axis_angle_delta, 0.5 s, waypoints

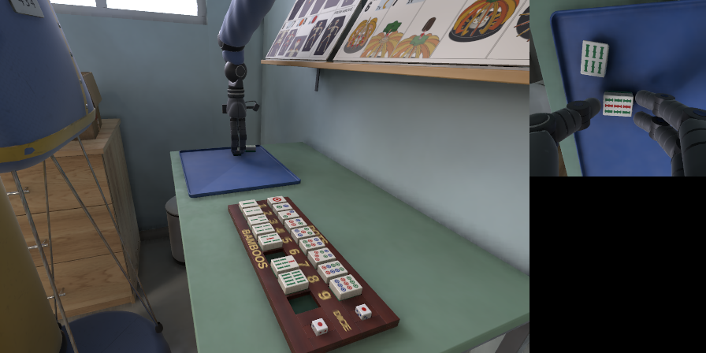R 569 311 839, 1 0 -100, -5 -100 0, 43, tips 0 -33 177, 15 32 178, -15 33 179. Camera 406 -655 1141, 25 88 -40, 96 -26 3

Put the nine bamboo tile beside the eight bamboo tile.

position: 0.0 0.0 -0.5; rotation: 0.60 -0.71 -0.37 0.1; gripper: 2.2; thumb: 0.0 0.9 -0.2; index: 0.0 -0.6 -0.1; middle: 0.0 -0.8 -0.1
